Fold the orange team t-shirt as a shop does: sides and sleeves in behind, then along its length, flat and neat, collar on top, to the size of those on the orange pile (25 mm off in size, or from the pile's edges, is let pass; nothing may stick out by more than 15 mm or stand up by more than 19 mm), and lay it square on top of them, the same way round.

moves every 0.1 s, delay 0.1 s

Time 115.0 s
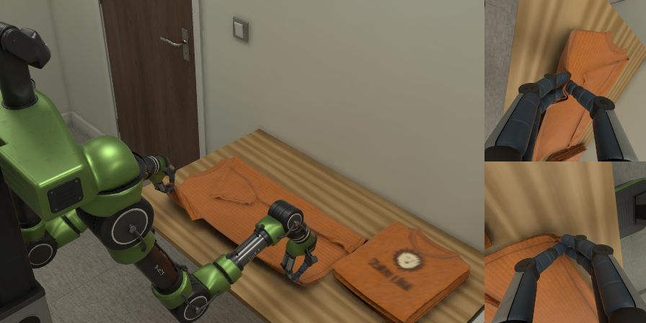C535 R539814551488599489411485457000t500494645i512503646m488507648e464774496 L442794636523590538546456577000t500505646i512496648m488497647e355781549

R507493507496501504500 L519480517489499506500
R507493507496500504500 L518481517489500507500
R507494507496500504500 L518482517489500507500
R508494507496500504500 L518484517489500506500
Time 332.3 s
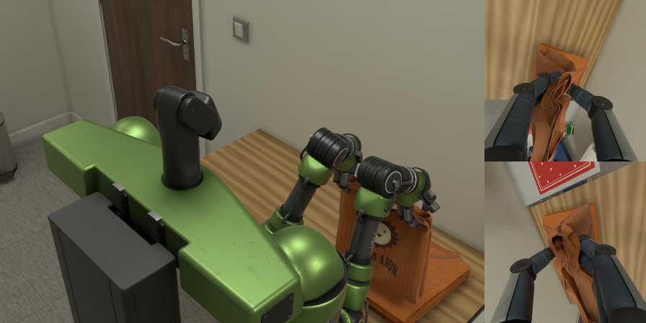C535 R606730517534592519420539455002t500489646i512508648m488509647e550759460 L570730556522592532554461575002t500502645i512486650m488479645e505758510

R490504493 L491502494
R490504493 L490503494
R490506492 L490504494
R490507492 L490505494
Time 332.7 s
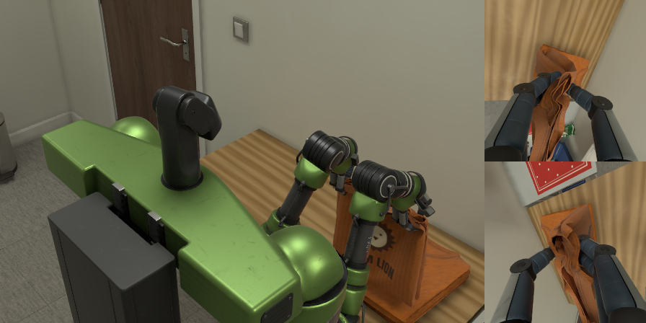C535 R603731515534592519420539455002t500489646i512508648m488509647e548761459 L568731555523592532554461575002t500502645i512486650m488479645e503760509

R490507492 L490506494
R490508493 L491507494
R490509494 L492508495
R491510495 L493508496
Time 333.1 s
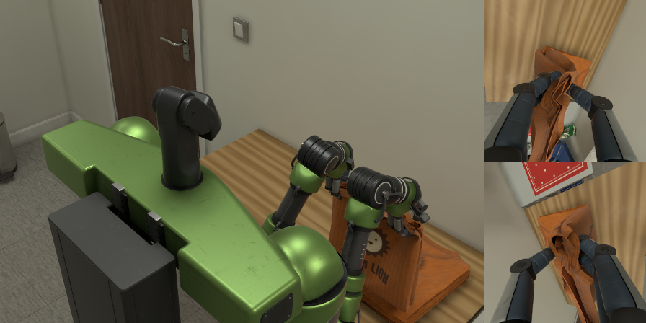C535 R600734513534592519420539455002t500489646i512508648m488509647e546764456 L565733553523592532554461575002t500502645i512486650m488479645e500762508

R492510495 L493509496
R494511495 L494509497
R495511496 L495509497
R495512496 L496510497
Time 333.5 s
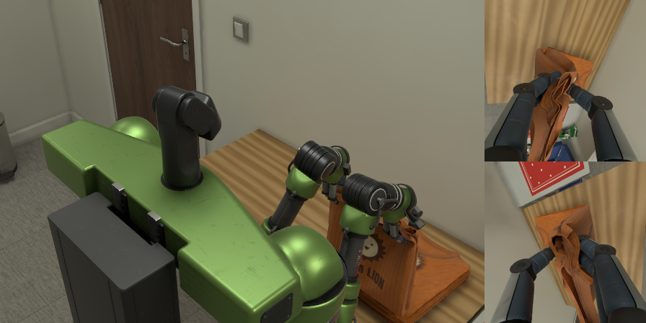C535 R598738512534592519420539455002t500489646i512508648m488509647e544766453 L563736552523592532554461575002t500502645i512486650m488479645e497764507

R495513497 L496511498
R495513497 L497511498
R496513497 L497511498
R497512498 L497510498
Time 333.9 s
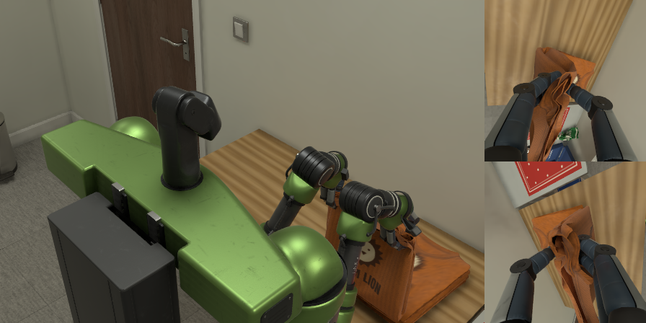C535 R596742511534592519420539455002t500489646i512508648m488509647e541769450 L562740552522592532554461575002t500502645i512486650m488479645e494766505

R498512498 L498509498
R498511499 L498509499
R498509499 L498509499
R498508499 L498508499
